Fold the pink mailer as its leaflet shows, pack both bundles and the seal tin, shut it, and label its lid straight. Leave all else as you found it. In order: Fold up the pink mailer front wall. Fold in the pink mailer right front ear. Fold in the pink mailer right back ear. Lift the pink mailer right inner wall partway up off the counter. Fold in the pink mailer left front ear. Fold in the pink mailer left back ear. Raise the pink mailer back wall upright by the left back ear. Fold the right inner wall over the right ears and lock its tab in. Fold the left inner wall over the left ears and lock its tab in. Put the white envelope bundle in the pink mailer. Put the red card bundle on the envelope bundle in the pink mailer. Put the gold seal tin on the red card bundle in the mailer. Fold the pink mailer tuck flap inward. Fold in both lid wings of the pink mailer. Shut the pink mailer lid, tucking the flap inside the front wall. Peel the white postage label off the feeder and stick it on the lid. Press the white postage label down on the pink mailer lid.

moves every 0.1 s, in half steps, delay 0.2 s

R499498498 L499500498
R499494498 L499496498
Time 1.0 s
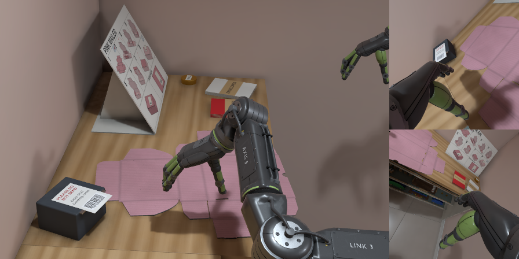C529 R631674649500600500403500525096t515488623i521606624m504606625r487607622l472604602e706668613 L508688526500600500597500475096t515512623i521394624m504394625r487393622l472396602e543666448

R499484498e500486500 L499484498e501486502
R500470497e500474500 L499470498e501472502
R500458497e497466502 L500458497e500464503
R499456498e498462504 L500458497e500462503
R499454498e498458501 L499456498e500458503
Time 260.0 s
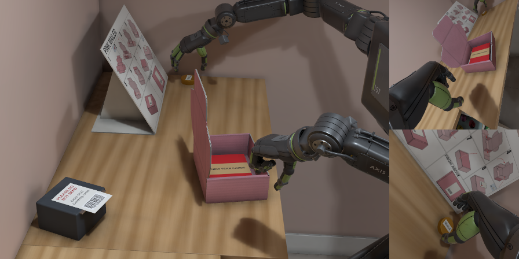C529 R504703729495597524401499486076t515501624i521592625m504592625r487593621l473591609e604639719 L546676518486598516564521426026t515482625i515425625m506457574r490460566l479461559e633650460

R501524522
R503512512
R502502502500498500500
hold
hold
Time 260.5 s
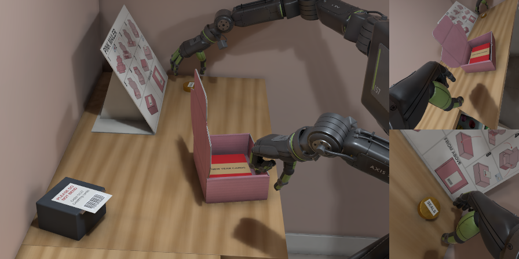C529 R504709735495597524401498486076t515501624i521592625m504592625r487593621l473591609e601640718 L546676518486598516564521426026t515482625i515425625m506457574r490460566l479461559e633650460

hold
R505496476490510500500t500498500i500502500m500502500r500502500l500505498
R508496453482520500500
R508496445480522501500
R508496445480522501500l499503499
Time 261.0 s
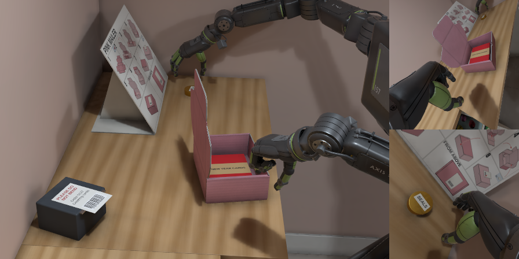C529 R504709731496598519400498491078t515500624i521593625m504593625r487594621l473592608e601640718 L546676518486598516564521426026t515482625i515425625m506457574r490460566l479461559e633650460

R508496445479522499500
R509496449479520499500e504492499
R505498468488512501500
R502496489496504501500
R503498497
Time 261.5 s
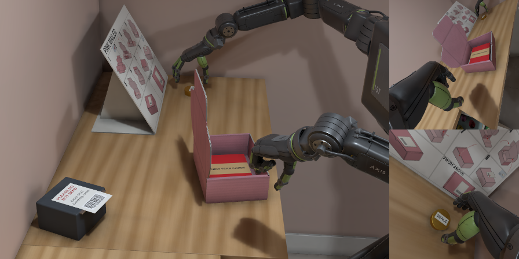C529 R506709717498600501401498511080t515499624i521594625m504594625r487595621l472596607e603639719 L546676518486598516564521426026t515482625i515425625m506457574r490460566l479461559e633650460

hold
hold
R503500495
R504502491
R504502489
R504502489
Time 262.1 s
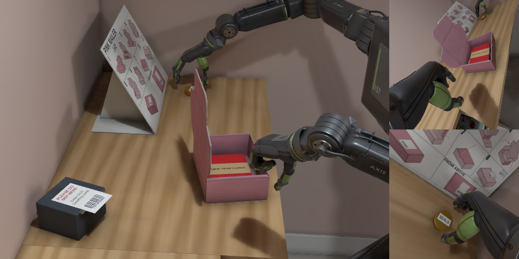C529 R506709715498600500401498511080t515499624i521594625m504594625r487595621l472596607e603639719 L546676518486598516564521426026t515482625i515425625m506457574r490460566l479461559e633650460

R504502489
R504502489
R504502489
R504502491
R503504493
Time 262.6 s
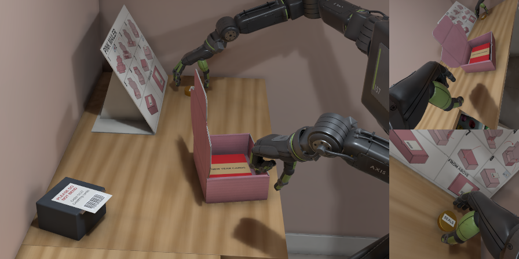C529 R506711713498600501401498511080t515499624i521594625m504594625r487595621l472596607e603639719 L546676518486598516564521426026t515482625i515425625m506457574r490460566l479461559e633650460

R503506495
R503508497
R502508498
R502508498
R502508500
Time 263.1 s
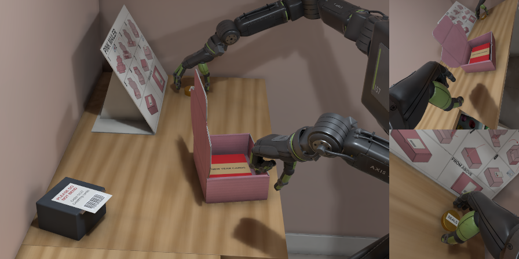C529 R507713711498600501401498511080t515499624i521594625m504594625r487595621l472596607e603640719 L546676518486598516564521426026t515482625i515425625m506457574r490460566l479461559e633650460

R502508502
R502508500
R502508500
R502508500
R502498500
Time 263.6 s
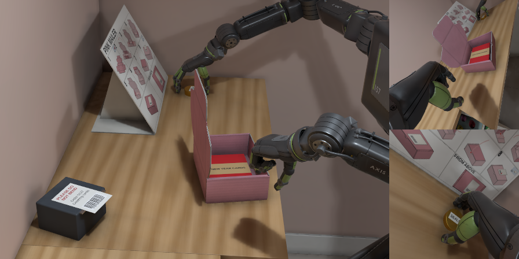C529 R507716711498600501401498511080t515499624i521594625m504594625r487595621l472596607e602640719 L546676518486598516564521426026t515482625i515425625m506457574r490460566l479461559e633650460

hold
hold
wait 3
Rt500504500i500497500m500498500r500497500l500498501
Rt500514500i500487500m500488500r500488500l500489502
R502496500r500488500
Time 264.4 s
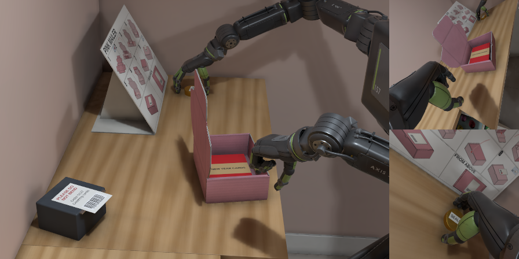C529 R507716711498600501401498511080t515499624i521594625m504594625r487595621l472596607e602640719 L546676518486598516564521426026t515482625i515425625m506457574r490460566l479461559e633650460

Rt500513500i500488500m500488500r500488500l500488501
Rt500512500i500489500m500488500r500488500l500489500
Rt500510500i500495500m500495500r500495500l500494500
Rt500498500i500495500m500501500r500495500l500495500
R500500500t500504500i500498500m500498499r500496500l500497500
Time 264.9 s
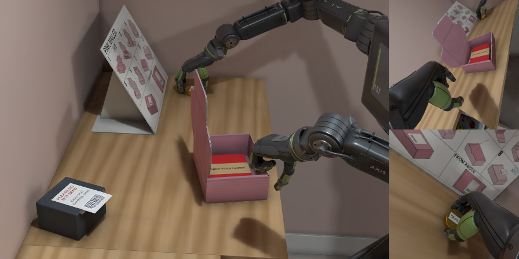C529 R507716711498600501401498511049t515513624i521576625m504579626r487577622l472578609e602640719 L546676518486598516564521426026t515482625i515425625m506457574r490460566l479461559e633650460

Rt501510499i500495499m500495499
R502502500t501519498i500493499m500494499
hold
Rt501520497i500491499m500493499r500498500l500498500
hold
Rm500492498l500498500
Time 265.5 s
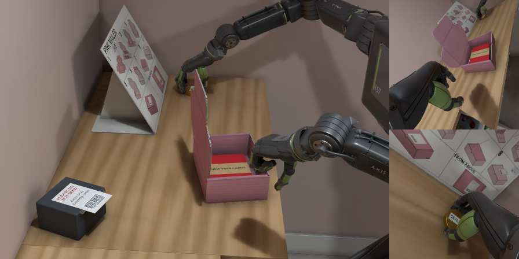C529 R507716711498600500401498511048t515514624i521575625m504578626r487572622l472574609e602640719 L546676518486598516564521426026t515482625i515425625m506457574r490460566l479461559e633650460

Rr501497499
R502500500
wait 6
R500496500
R500490500
R502480500
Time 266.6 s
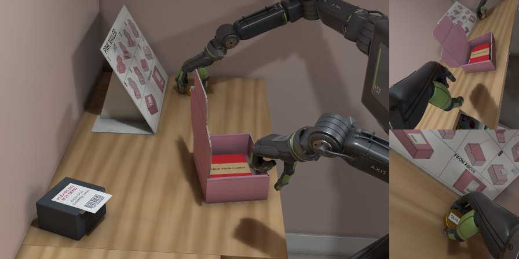C529 R507716711498600501401498511047t515514624i521574626m503578625r488571621l472572609e602640719 L546676518486598516564521426026t515482625i515425625m506457574r490460566l479461559e633650460

R504474499
R502470500t500519497i499491498m501493499r500499500
R505466493
R518464469
R528466444500498502500
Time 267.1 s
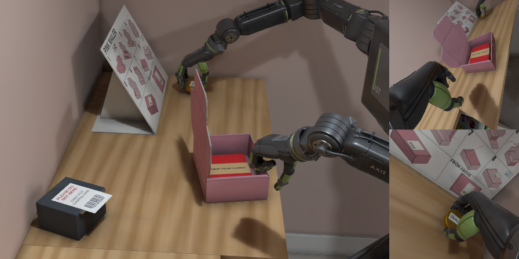C529 R507711711498600501401498511047t516514624i521574625m504578626r488572621l472572609e603640719 L546676518486598516564521426026t515482625i515425625m506457574r490460566l479461559e633650460

R531472427500496502500
R525478421
R521482419
R518484418498498500500
R521484419
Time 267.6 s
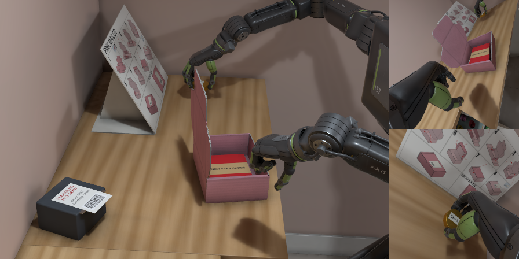C529 R513704694497600501401497510047t516514624i521574625m504578626r488572622l472572609e608640721 L546676518486598516564521426026t515482625i515425625m506457574r490460566l479461559e633650460

R521482419500498502500e479486490
R521482419
R519482420500498500500
R521484419500498500500
R521484419
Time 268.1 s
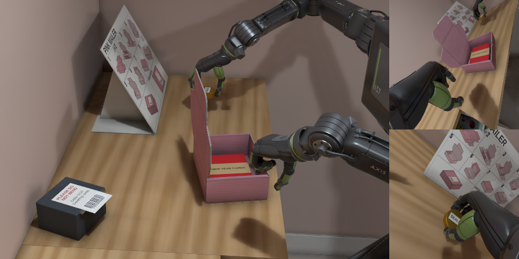C529 R517699672496600501400495508047t516514624i521574625m504578626r488572622l472572609e603637719 L546676518486598516564521426026t515482625i515425625m506457574r490460566l479461559e633649460

R521484421500498500500e457482475
R521482421500496500500e454476469
R519482420
R519484420498498500500
R519488420
